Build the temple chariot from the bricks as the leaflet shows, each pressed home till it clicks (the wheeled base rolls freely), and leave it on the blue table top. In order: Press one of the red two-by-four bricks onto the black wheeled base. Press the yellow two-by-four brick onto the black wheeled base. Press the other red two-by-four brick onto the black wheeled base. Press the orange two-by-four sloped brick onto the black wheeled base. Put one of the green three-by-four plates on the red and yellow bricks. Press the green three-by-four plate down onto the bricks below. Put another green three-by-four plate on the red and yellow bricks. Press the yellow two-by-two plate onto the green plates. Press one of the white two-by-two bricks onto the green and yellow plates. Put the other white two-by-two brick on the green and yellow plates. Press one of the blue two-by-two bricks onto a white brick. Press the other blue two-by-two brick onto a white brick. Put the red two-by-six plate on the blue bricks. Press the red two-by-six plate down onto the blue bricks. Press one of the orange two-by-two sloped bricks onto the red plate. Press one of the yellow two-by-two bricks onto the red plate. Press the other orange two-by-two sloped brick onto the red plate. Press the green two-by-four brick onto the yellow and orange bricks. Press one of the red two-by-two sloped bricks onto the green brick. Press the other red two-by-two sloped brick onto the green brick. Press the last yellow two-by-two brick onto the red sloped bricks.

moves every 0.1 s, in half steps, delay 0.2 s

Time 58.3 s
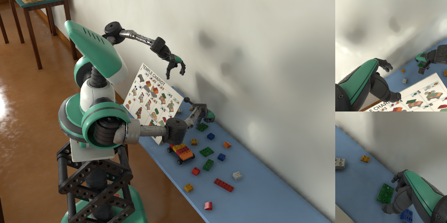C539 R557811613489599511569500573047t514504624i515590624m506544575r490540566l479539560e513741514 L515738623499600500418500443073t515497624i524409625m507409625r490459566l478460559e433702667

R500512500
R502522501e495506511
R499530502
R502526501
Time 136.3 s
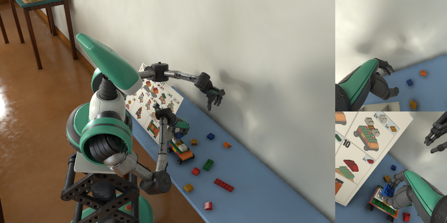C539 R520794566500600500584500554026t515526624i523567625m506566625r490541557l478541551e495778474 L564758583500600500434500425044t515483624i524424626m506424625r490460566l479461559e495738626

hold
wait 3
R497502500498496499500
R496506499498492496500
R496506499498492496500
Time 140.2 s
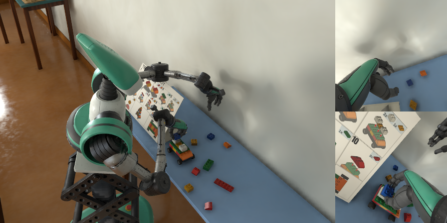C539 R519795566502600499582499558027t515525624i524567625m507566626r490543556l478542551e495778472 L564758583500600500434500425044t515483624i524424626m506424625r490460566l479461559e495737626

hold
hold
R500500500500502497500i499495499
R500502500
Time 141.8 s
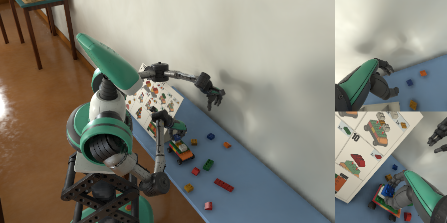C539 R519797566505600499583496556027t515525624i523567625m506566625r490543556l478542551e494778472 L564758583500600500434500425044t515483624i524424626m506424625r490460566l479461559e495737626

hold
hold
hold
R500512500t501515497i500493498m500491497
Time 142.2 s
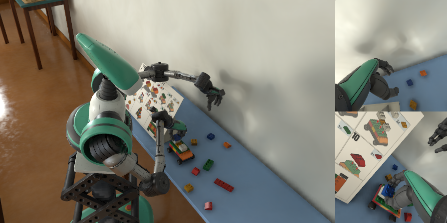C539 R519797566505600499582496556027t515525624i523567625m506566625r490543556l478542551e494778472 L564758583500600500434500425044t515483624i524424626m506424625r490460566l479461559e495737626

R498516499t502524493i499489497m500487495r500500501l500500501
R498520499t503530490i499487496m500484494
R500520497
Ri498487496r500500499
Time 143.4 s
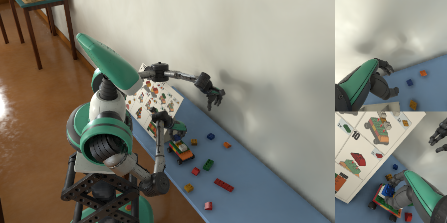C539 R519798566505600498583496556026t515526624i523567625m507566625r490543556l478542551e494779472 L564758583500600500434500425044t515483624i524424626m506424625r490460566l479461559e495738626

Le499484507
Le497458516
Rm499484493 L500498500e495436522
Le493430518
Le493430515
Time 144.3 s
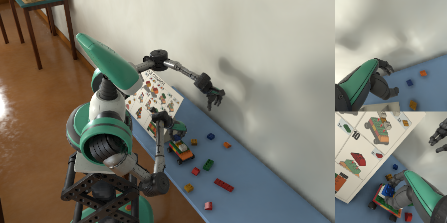C539 R519798566505600498583497556026t515526624i523567625m507566625r490543556l478542551e494778472 L564758583500600500434500425044t515483624i524424626m506424625r490460566l479461559e493716630

Re503496497 Le492428491
Le492430485
L501496498e490426481
Le489428475
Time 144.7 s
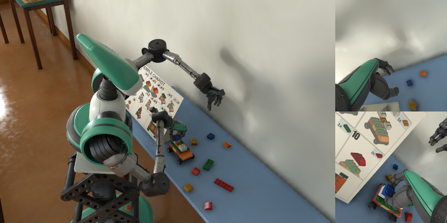C539 R519798566505600498583497556026t515526624i523567625m507566625r490543556l478542551e494778472 L564758583500600500434500425044t515483624i524424626m506424625r490460566l479461559e491702629

Le487424468
L498500499e487426463
Le486424454
Le486434454
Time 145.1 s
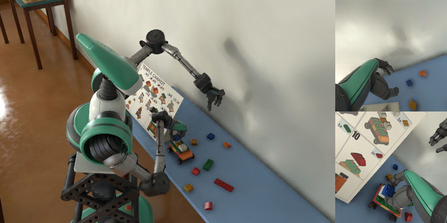C539 R519798566505600498583497556026t515526624i523567625m507566625r490543556l478542551e494778472 L564758583500600500434500425044t515483624i524424626m506424625r490460566l479461559e489687623

hold
L500498500
hold
hold
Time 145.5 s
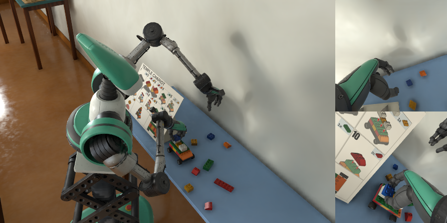C539 R519798566505600499583497556026t515526624i523567625m507566625r490543556l478542551e494778472 L564758582501600500434500425044t515483624i524424626m506424625r490460566l479461559e487679617

hold
Rt504529489i499487496m498483492
hold
Rt502515496i499493498m499491496 L500510503502500501500t500505500i500495500m500494500
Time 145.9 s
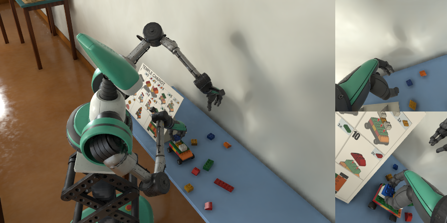C539 R519798566505600498583497556026t515526624i523567625m507566625r490543556l478542551e494778472 L564758583500600500434500425044t515483624i524424626m506424625r490460566l479461559e487679617

R500500500t500500501i499500500m501500500 L503528505503502505500t500506500i500493500m500493500e516520503
R500498500t500499500i500501500m501501500 L506554508506502508500t500506500e530544507
R500496500t500498500i500501500m501501500 L508578512511502512500e543572510
R501486498i500502500m501501500 L510600516514504514500e547592513
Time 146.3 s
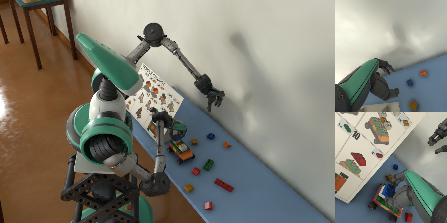C539 R519798566505600498582497556028t515524625i523568625m506567625r490543556l478542551e494778472 L564762583498600502433500425054t515487624i524418626m506418625r490460566l479461559e490683618

R501468498t500498500i500502500m500502500 L513616519514504517500e550610506
R518460481502498501500t500494500i500506500m500507500r500500503l501499503 L513622519516504519500e545608493
R546468452503492505500t500494500i500505500r500499504 L510624519517504517500e541596479
R574480424505488507500t500497500m499504500r500498507l501498506 L510612516517506514500
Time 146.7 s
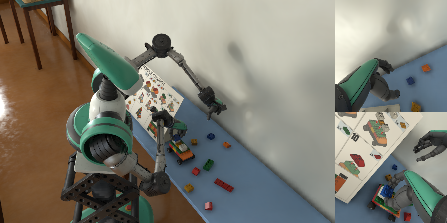C539 R519795566505600498583497556032t515522624i523570625m507569625r490543556l478542551e495778472 L566779586489599510432500427057t515489624i524417626m506417625r490460566l479461559e498698619

R588498407506486508500m499501500l500499503 L508604512514504512500e529574469
R595506400508484506500t500501500r499500504 L508582509511504509500e518564476
R598512396506484508500r500500502l500500502 L505562507506502505500
R591508404505484507500r500500502 L503534503
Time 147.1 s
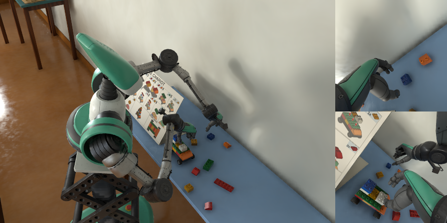C539 R531791553501600502578498562042t515518624i523575625m506575625r490541562l479539556e497775459 L568802590478595521430500429058t515489624i524417626m506417625r490460566l479461559e505715614

R579510415505486507500 L499516502500500500500
R564506433505490504500r500499501l500500502
R546506452505494504500r500499501
R527502471503496503500l501500501
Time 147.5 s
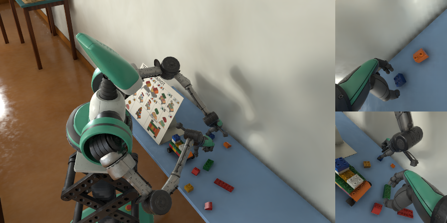C539 R551793532496600506570499571041t515518624i523575625m506575625r490541565l478539558e495769441 L568811591476594524429499429058t515489624i524417626m506417625r490460566l479461559e506722611

hold
hold
R499500502
hold
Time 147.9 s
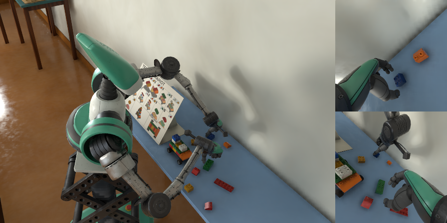C539 R556794527494600507568499573041t515518624i523575625m506575625r490540566l479539559e495768439 L568811591476594524429500429058t515489624i524417626m506417625r490460566l479461559e506722611

R500500500
hold
hold
L499498502
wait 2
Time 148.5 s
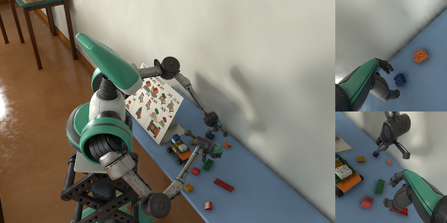C539 R556794527494600507568499573041t515518624i523575625m506575625r490540566l479539559e495768439 L568811591476594524429500429058t515489624i524417626m506417625r490460566l479461559e506722611

hold
R513502488500498500500 L500512497503502500500t500493500i500505500m500505500
R527504471500494503500 L501526496
R546504452502492504500 L501532496
R556506440503490505500 L501526496t500496500i500505500m500505500
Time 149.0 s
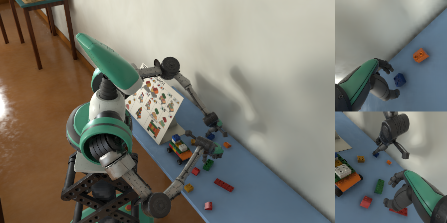C539 R558794525494600507567499574041t515518624i523575625m506575625r490540566l479539559e496767438 L568813591476594525429500430049t515485624i524420626m506421625r490460566l479461559e507723610

R566510430503490505500 Lt500496500i500506500
R568514429503488505500 L500504500i500506500m500504500
R553516443503490505500 L500500500t500496500i500506500m500504500
R534518463 Lt500496500i500506500m500504500
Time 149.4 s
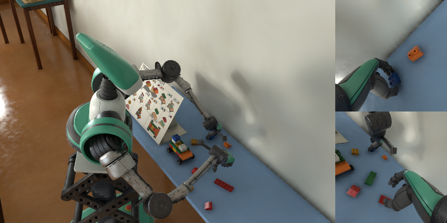C539 R571796512489599509561500579041t515518624i523575625m506575625r490540566l479539559e498764437 L569817591476594525429500430039t515480624i524427626m506426625r490460566l479461559e507725609

R517512483 Lt500496500i500506500m500504500
R505506494 Lt500496500i500507500m500504501
Lt500495500i500507500m500504501
L497496500t500501500i499501499m500505500
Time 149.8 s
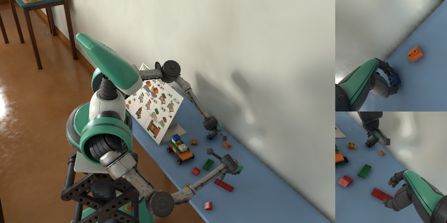C539 R575798507488599509560500580041t515518624i523575625m506575625r490540566l479539559e499763437 L569817591476594525429501430030t515477625i524432626m506431625r490460566l479461559e507725609

L498480499
L498456499500502500500t501487497i499508498m500505498r500500499l500500499
R500498500500498500500 L492430491t502473492i499514496m500508496r500500497l501500498e492456519
L476414479500504500500m500509496l501500497e490446521
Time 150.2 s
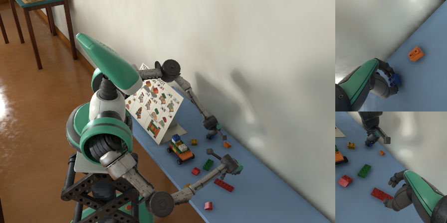C539 R575799507488599509560500580041t515518624i523575625m506575625r490540566l479539559e499763437 L569813590476594525428501430029t515478625i523434625m506434626r490460566l479461559e507723610

R499498502500500500500 L454418459499506502500i498514496r500500497e489444517
L432432438499510502500t503473492i497515496m499511496r500500497l501500497e490456512
L415454421500512500500t504470490i497517495m499513495r500500497e496466499
L404472412502514501500t504469489i497517494r500500497l500500498
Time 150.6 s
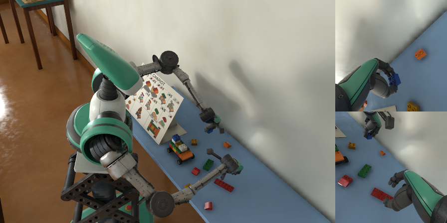C539 R575798507488599509559500581041t515518624i523575625m506575625r490540566l479539559e499763437 L560797583478594526425500433026t514475624i524435626m507434625r490460562l479461556e504713614

L401482406500514503500r500500497l500500498
L401488409500514503500t505469489l500499498
L408492417500514503500
L420496427499512502500i498518494r500499498l500499499e518500457
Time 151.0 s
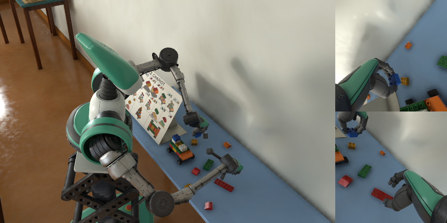C539 R575799507487599509559500581041t515518624i523575625m506575625r490540566l479539559e499763438 L541793566480594528419501441026t514475624i524435626m506434625r490460559l479461553e506710610

L441508445499508502500
L463514466
L484514484t504473491i497516495m499511496r499499499l500499499
R500500500 Lt504478494i497513496m499509497
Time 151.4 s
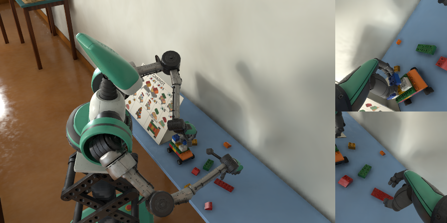C539 R575798507488599509559500581041t515518624i523575625m506575625r490540566l479539559e499763438 L529793555482594529416501446026t515475624i525435626m507434625r490460557l479460552e508710605

L500500500i497514496r500499499l500499499
Lr500498499l500499499
L500498500500502500500
L500500500
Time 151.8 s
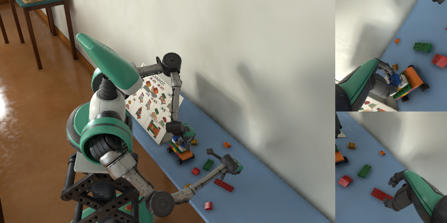C539 R575799507488599509559500581041t515518624i523575625m506575625r490540566l479539559e499763437 L528795554482594529416500446026t516476625i524435626m506434625r490458556l478459551e509712603

hold
hold
hold
L498502499498498499500
L497504497498498496500
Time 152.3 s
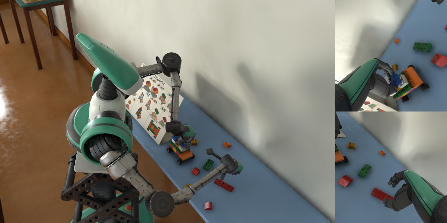C539 R575799507488599509559500581041t515518624i523575625m506575625r490540566l479539559e499763437 L528795554482594529415500447026t516476625i524435626m506434625r490457556l478458551e509712603

L497506497497498495500
L498506499497498497500
L500506500
L500504500
